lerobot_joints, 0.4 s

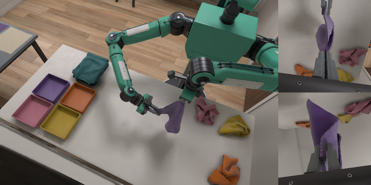R joints 65 57 -77 99 -39 51 -79, 572 -153 174, -3 92 -38, -100 -4 0, 12. L joints 118 7 -96 77 118 -94 -25, 570 -67 403, 0 -1 -100, -100 9 0, 2. Torso joints 612. Base. Camera 977 -132 1049, -47 -17 -86, -41 91 4
{"right_j1.pos": 65.2, "right_j2.pos": 56.6, "right_j3.pos": -76.8, "right_j4.pos": 99.1, "right_j5.pos": -39.0, "right_j6.pos": 51.5, "right_j7.pos": -78.7, "right_grip.pos": 11, "left_j1.pos": 118.1, "left_j2.pos": 6.8, "left_j3.pos": -95.7, "left_j4.pos": 77.4, "left_j5.pos": 117.7, "left_j6.pos": -93.6, "left_j7.pos": -24.8, "left_grip.pos": 2, "t1.pos": 611.6, "forward.pos": 0.0, "left.pos": 0.0, "turn_left.pos": 0.0}

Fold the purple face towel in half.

{"right_j1.pos": 65.2, "right_j2.pos": 56.6, "right_j3.pos": -76.8, "right_j4.pos": 99.1, "right_j5.pos": -39.0, "right_j6.pos": 51.4, "right_j7.pos": -78.7, "right_grip.pos": 11, "left_j1.pos": 118.1, "left_j2.pos": 6.8, "left_j3.pos": -95.7, "left_j4.pos": 77.4, "left_j5.pos": 117.8, "left_j6.pos": -93.6, "left_j7.pos": -24.7, "left_grip.pos": 3, "t1.pos": 611.6, "forward.pos": 0.1, "left.pos": 0.2, "turn_left.pos": 0.0}
